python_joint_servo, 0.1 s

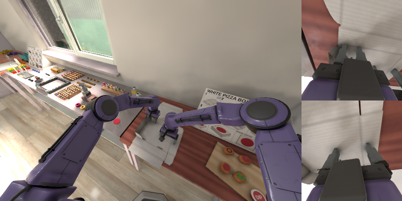R joints 110 12 42 96 -54 -55 104, 471 -66 15, 1 0 -100, -38 -93 0, 86. L joints 102 -3 35 56 -25 -63 33, 603 49 21, 4 -1 -100, -38 -93 0, 33. Torso joints 785. Base. Camera 128 10 667, 73 9 -67, 12 -99 0
right.servo_j([1.927, 0.211, 0.738, 1.677, -0.944, -0.966, 1.812])
right.gripper.move(0.086)
left.servo_j([1.779, -0.058, 0.607, 0.980, -0.437, -1.105, 0.577])
left.gripper.move(0.033)
torso.move(0.785)
base.move(0.000, 0.000, 0.000)

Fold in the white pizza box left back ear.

right.servo_j([1.897, 0.201, 0.730, 1.657, -0.961, -0.947, 1.807])
right.gripper.move(0.085)
left.servo_j([1.685, -0.101, 0.633, 0.775, -0.438, -1.082, 0.489])
torso.move(0.784)
